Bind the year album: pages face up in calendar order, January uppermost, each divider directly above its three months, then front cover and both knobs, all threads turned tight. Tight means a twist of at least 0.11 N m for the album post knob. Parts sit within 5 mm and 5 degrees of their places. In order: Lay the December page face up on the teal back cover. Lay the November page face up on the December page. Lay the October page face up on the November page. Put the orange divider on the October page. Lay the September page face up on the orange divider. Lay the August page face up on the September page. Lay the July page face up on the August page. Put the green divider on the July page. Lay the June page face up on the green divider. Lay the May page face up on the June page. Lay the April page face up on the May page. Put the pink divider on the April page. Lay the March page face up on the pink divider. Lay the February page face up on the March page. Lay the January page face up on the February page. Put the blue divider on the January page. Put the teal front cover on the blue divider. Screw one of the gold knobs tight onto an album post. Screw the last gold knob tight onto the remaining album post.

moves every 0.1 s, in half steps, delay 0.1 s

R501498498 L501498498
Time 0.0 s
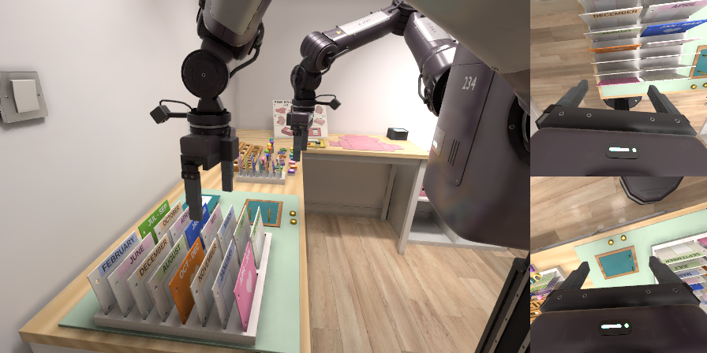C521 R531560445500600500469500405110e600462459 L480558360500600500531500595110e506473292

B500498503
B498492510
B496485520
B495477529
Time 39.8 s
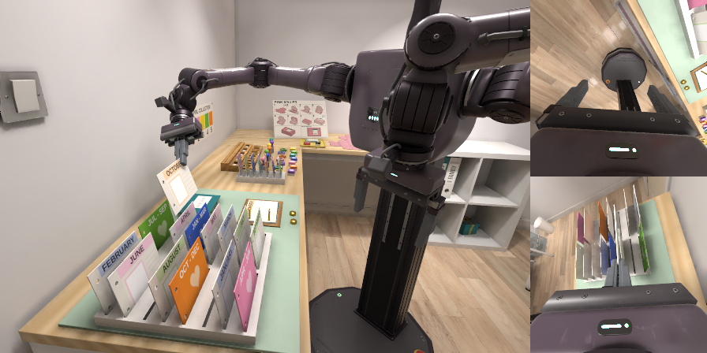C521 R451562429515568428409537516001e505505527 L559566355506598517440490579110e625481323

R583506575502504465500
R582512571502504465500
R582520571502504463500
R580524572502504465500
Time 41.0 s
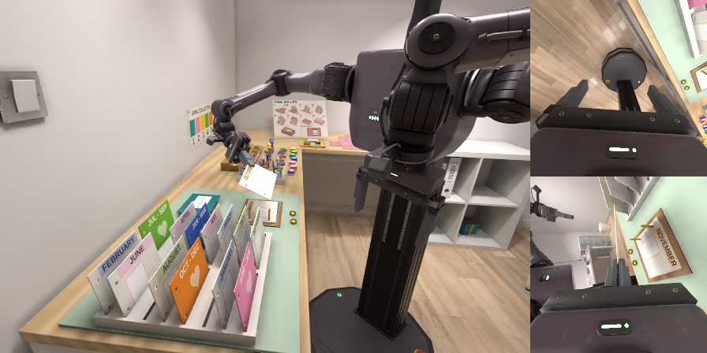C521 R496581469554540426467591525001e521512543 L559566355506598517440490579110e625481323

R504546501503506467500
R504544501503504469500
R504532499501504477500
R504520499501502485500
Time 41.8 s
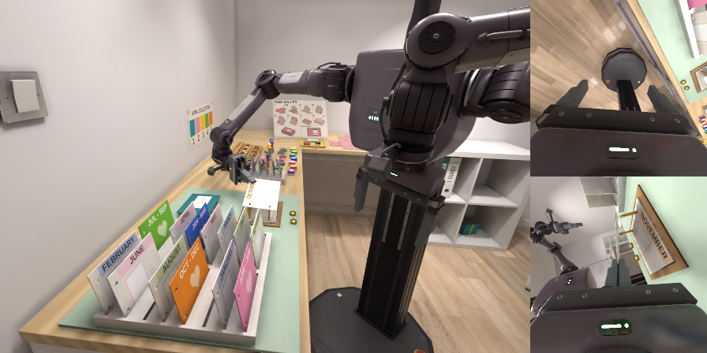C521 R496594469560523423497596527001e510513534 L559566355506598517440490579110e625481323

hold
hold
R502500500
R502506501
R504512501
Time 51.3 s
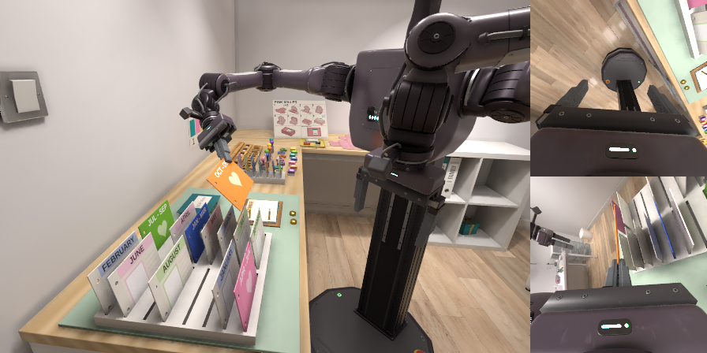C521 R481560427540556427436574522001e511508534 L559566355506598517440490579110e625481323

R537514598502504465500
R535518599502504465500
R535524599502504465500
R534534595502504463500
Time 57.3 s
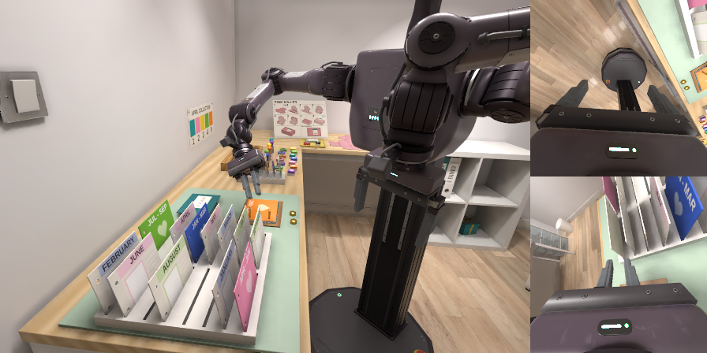C521 R498586423520567428412545517020e514511537 L559566355506598517440490579110e625481323

R508486439498494535500
R507486443499496533500
R507488457500498525500
R506492474499498515500
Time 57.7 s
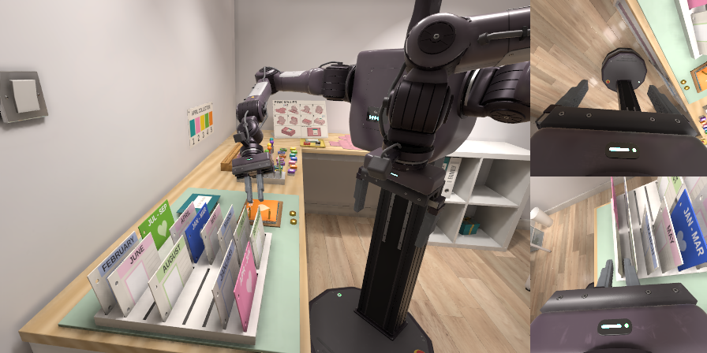C521 R499583411507570429404523513020e508510531 L559566355506598517440490579110e625481323

R505496487498500509500
R503498493499500504500
hold
hold
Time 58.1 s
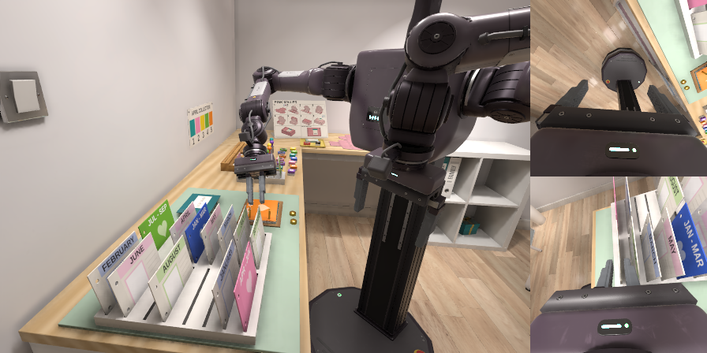C521 R499583409504570428403519513020e507510530 L559566355506598517440490579110e625481323

hold
hold
R504508501
R506518501
R509532502
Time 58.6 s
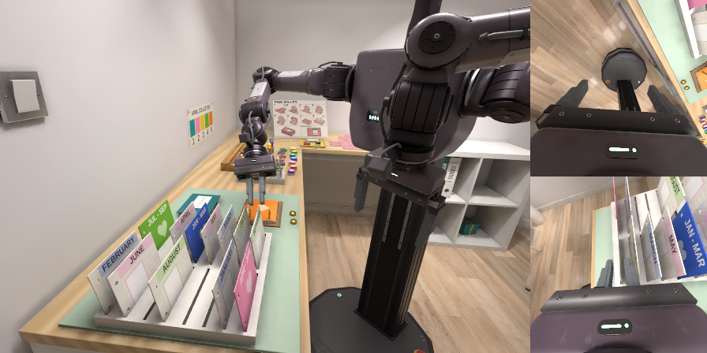C521 R499585409504570428403519513020e506510529 L559566355506598517440490579110e625481323

R509540502
R511536502
R508524500
R504512501
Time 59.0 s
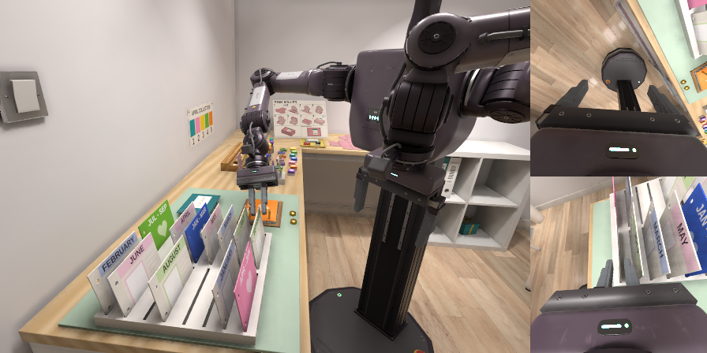C521 R501592409504570428403519513020e505512527 L559566355506598517440490579110e625481323

hold
hold
R502498500500500502480
hold
hold
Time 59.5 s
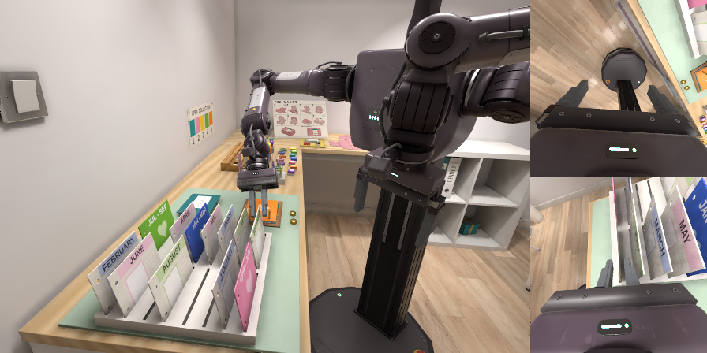C521 R501593409504570428403519513020e505512527 L559566355506598517440490579110e625481323

hold
hold
hold
hold
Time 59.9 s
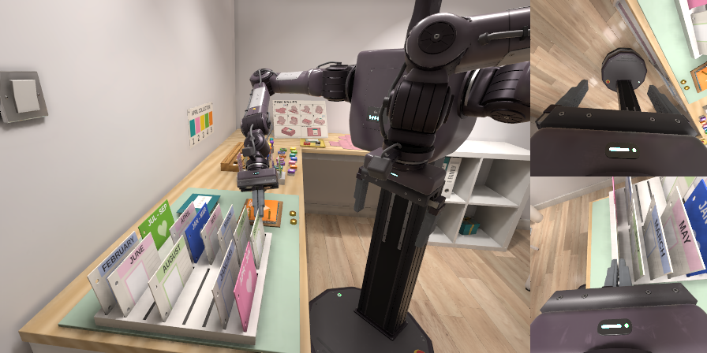C521 R501593409504570428403518513002e505512527 L559566355506598517440490579110e625481323

hold
R498478500
R494456501
R488428503
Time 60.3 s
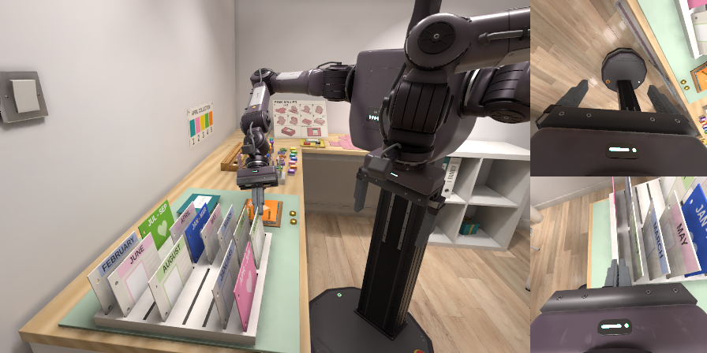C521 R500589409504570428403519513001e506511529 L559566355506598517440490579110e625481323

R484408504
R484404504
R486412503500500498500
R491436512499502494500
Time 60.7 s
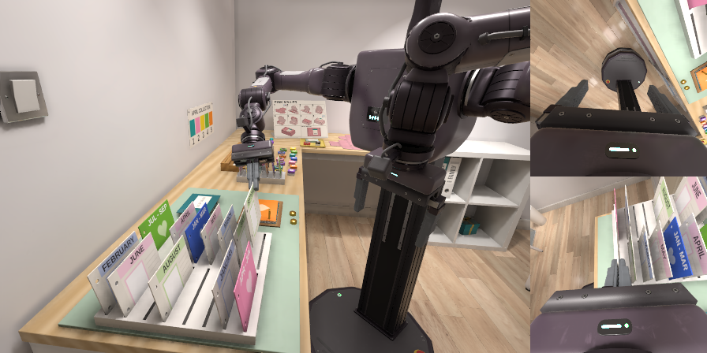C521 R496569410504570428403519513001e509509533 L559566355506598517440490579110e625481323

R495462524499502488500
R497486540501502477500
R500502553501504469500
R502514563502504465500
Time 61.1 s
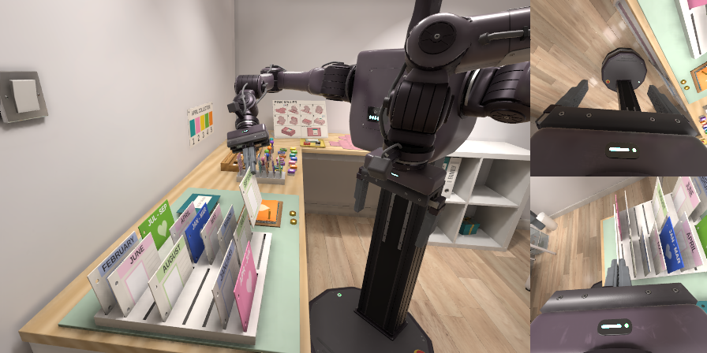C521 R495565418513568428407534515001e515509538 L559566355506598517440490579110e625481323

R505518565502504463500
R503520565502504463500
R502518563502506463500
R504518563502506463500
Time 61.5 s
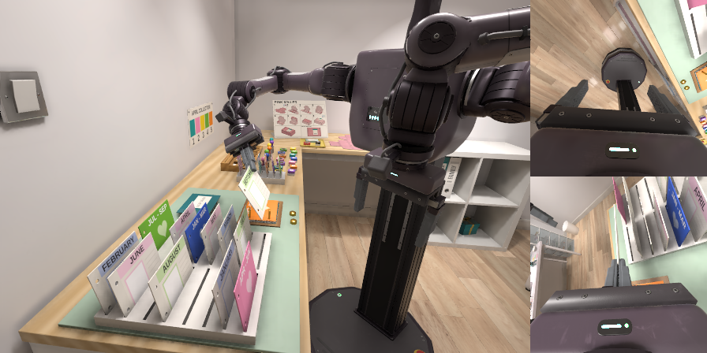C521 R495569433530563428422559519001e521510543 L559566355506598517440490579110e625481323

R504518563502504463500
R502518563502504465500e503508505
R502516563502504465500
R502514563502504463500
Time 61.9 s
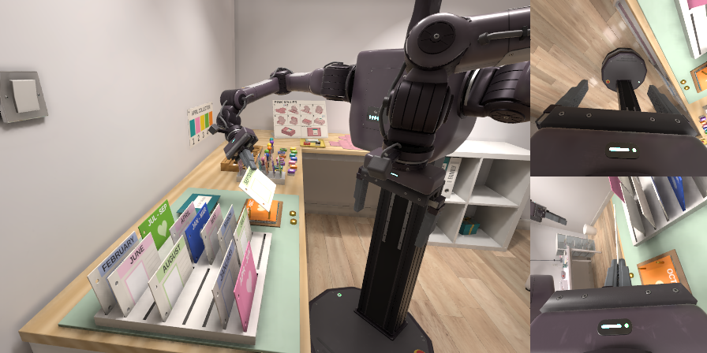C521 R496573447543553427442578522001e524511545 L559566355506598517440490579110e625481323

R502518563502504463500
R502518561502504465500
R503520559502504465500
R502526555502506463500
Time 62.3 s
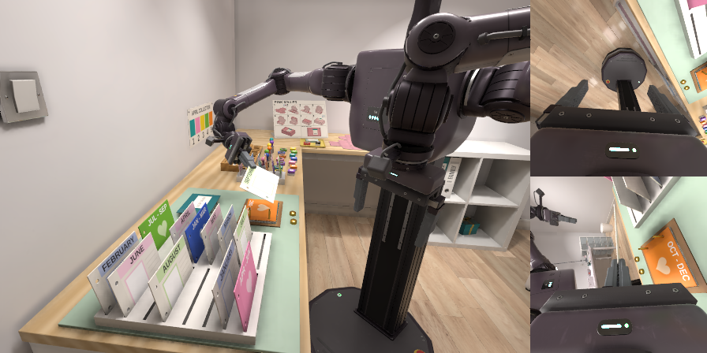C521 R496577460554539426467591524001e522510543 L559566355506598517440490579110e625481323

R503536549502504465500
R502550536503504467500
R503560520501504471500
R504554509501502479500
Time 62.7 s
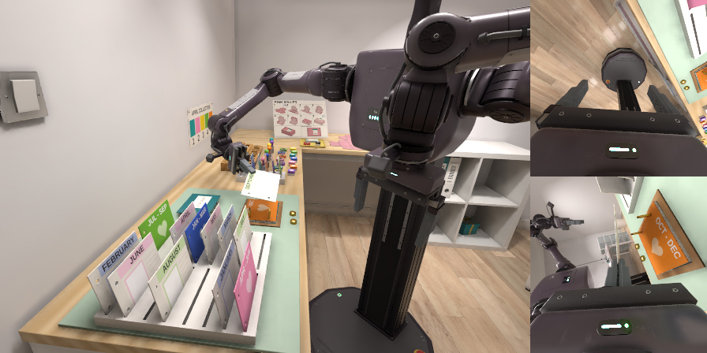C521 R496588469559525424492596526001e512512535 L559566355506598517440490579110e625481323

R505540503501500485500
R504524501
R504512499501502498500
R502502500
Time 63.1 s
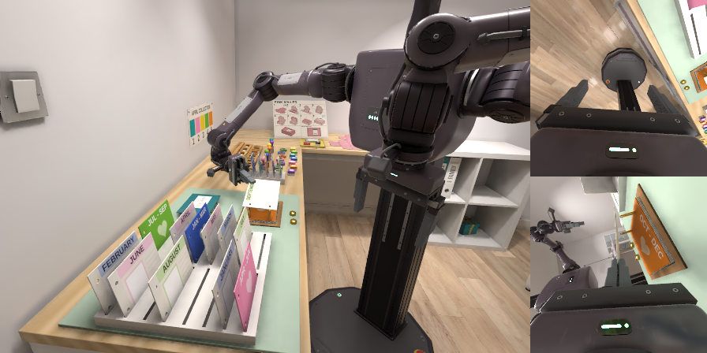C521 R496595469561521423500597526001e509515532 L559566355506598517440490579110e625481323

hold
hold
hold
R502500500
R502502500
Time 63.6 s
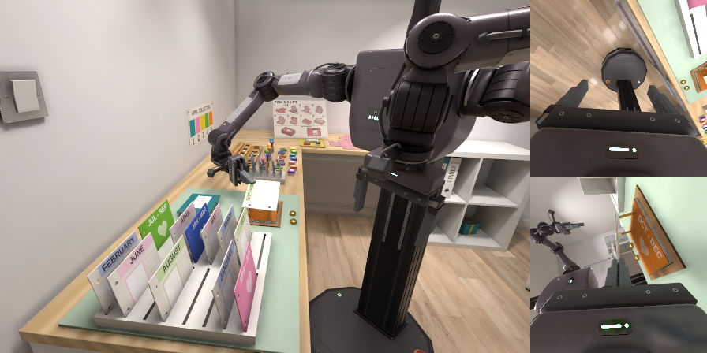C521 R496595469560521423500596526001e509515532 L559566355506598517440490579110e625481323

R502512500
R502520501
R502524501
R502526500
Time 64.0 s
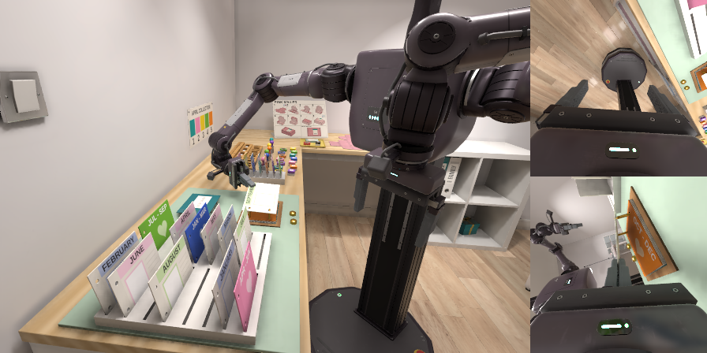C521 R496599469561521423500597526001e508517530 L559566355506598517440490579110e625481323

R502526500
R502522500500500500540
R502512500500500500540
R502502500500500500540
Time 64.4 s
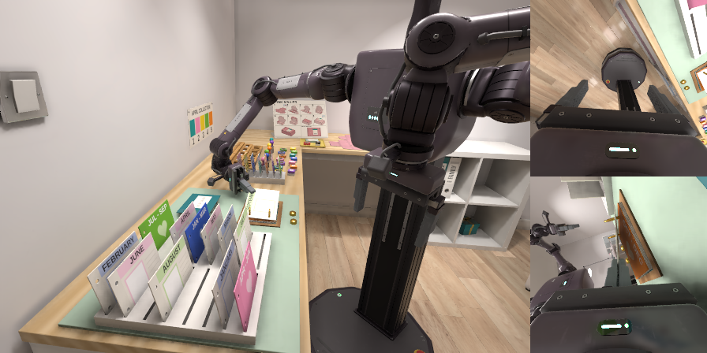C521 R496604469561521423500597526001e506520528 L559566355506598517440490579110e625481323

R504498501500500500540
R504498499500500500540
R502498500500500500533
hold
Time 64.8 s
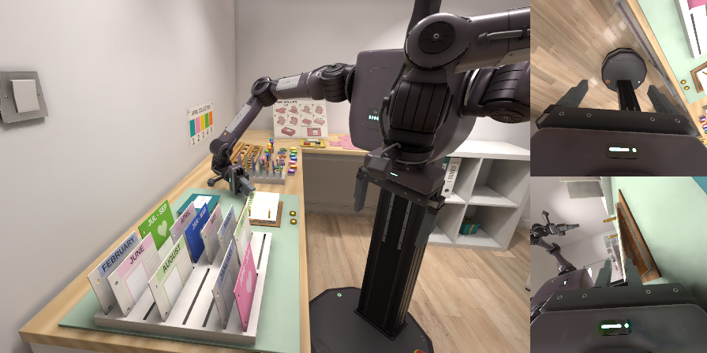C521 R496604469561521423500597526040e506520528 L559566355506598517440490579110e625481323

hold
R502498501
R498498509
R492498518
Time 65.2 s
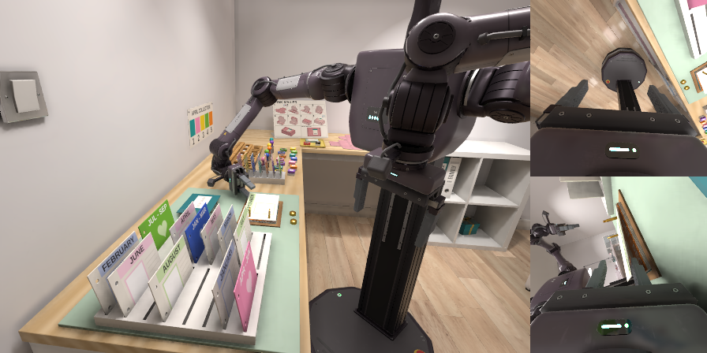C521 R495604470561521423500597526044e506520528 L559566355506598517440490579110e625481323

R486498528
R481498535
R482498531
R489498523
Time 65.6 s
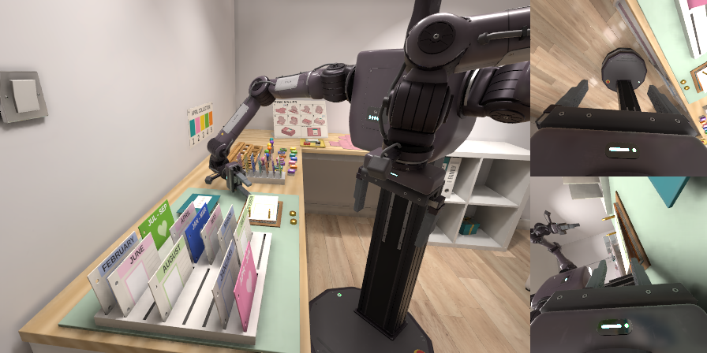C521 R491604477561521423500597526044e504519525 L559566355506598517440490579110e625481323

R496498511
hold
hold
R498490484499498506476
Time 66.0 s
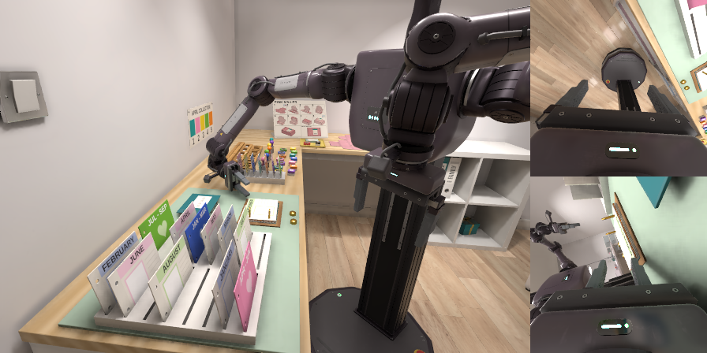C521 R490604478561521423500597526044e503519524 L559566355506598517440490579110e625481323

R492480465499498515500
R484468440499498523500
R480458421499496531500
R477452409499496533500
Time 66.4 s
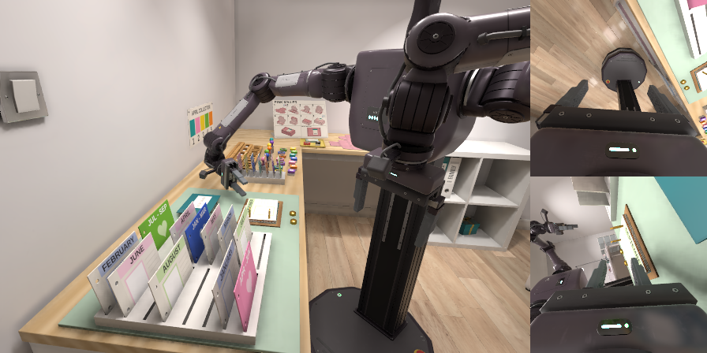C521 R487598466559530425483595525044e505515528 L559566355506598517440490579110e625481323

R475452407499496533500
R473454408498496535500
R473456408498496535500
R474458405498496535500
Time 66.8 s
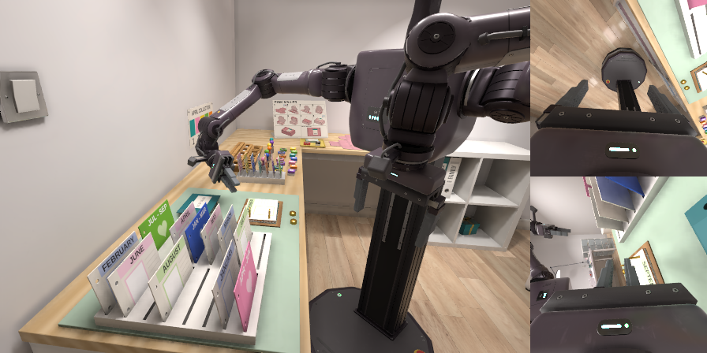C521 R480588445552544426459588524020e506512529 L559566355506598517440490579110e625481323

R473462402498496537500
R471470400498496537500
R471476400498496537500
R471482400498496537500e468490450
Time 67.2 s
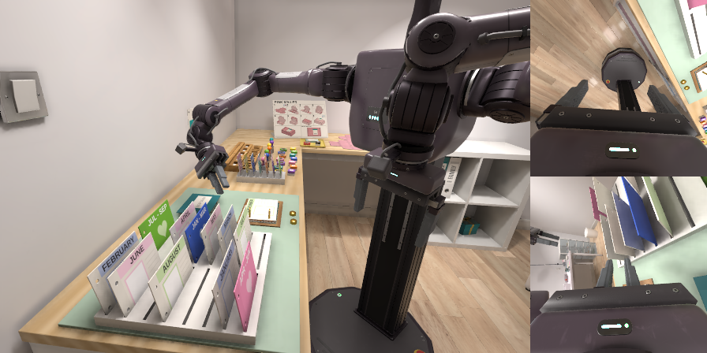C521 R473582424540556428435573521020e501511523 L559566355506598517440490579110e625481323

R471486400498496537500e466488442
R469492400498496537500e466490434
R469500400498496537500
R469504400498496537500
